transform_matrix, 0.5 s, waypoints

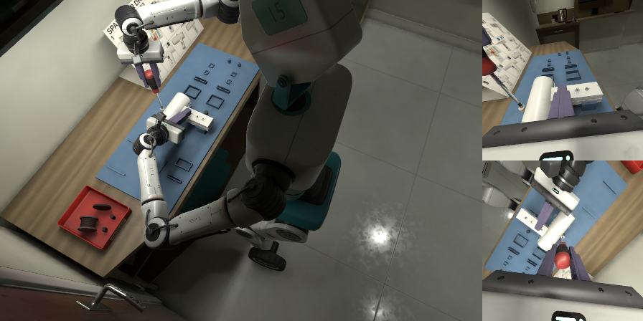R 556 -55 223, 0 0 -100, 91 42 0, 30. L 453 -67 84, -7 -89 -45, -100 8 0, 0. Base. Camera 3 500 1091, 16 -41 -90, -93 -37 0
right matrix: -0.417 0.909 0.003 0.556 0.909 0.417 -0.001 -0.055 -0.002 0.003 -1.000 0.223; gripper: 0.030
left matrix: -0.040 -0.996 -0.074 0.453 -0.449 0.084 -0.889 -0.067 0.893 -0.002 -0.451 0.084; gripper: 0.000
base: 0.000 0.000 0.000

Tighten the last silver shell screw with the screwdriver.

right matrix: 0.684 0.730 0.003 0.557 0.730 -0.684 -0.002 -0.056 0.000 0.004 -1.000 0.221; gripper: 0.000
left matrix: -0.038 -0.996 -0.084 0.453 -0.447 0.092 -0.890 -0.067 0.894 0.004 -0.449 0.083
